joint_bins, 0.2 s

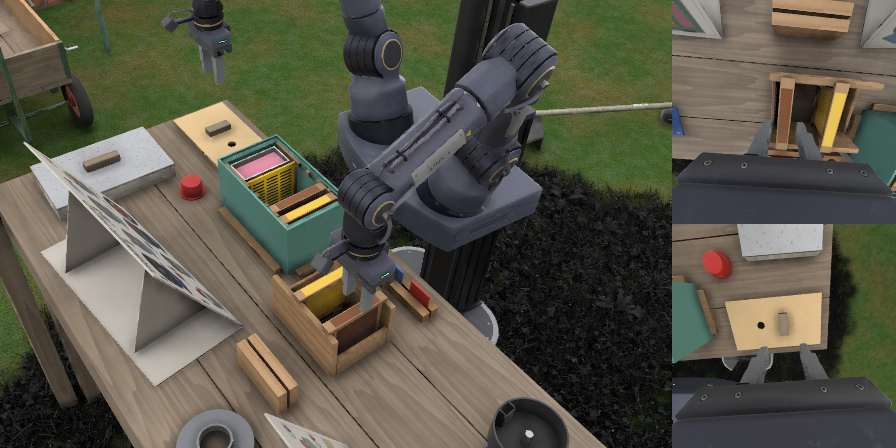R joints -15 11 -29 100 -15 67 -14, 408 -338 183, 0 0 -100, 11 -99 0, 45. L joints 7 20 -7 90 -19 66 -1, 459 356 155, 0 0 -100, 11 -99 0, 34. Torso joints 502. Base. Camera 903 936 1049, -40 -59 -71, -85 52 4

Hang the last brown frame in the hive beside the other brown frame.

128 128 128 128 128 128 128 103 128 129 128 128 128 126 128 79 128 128 128 128
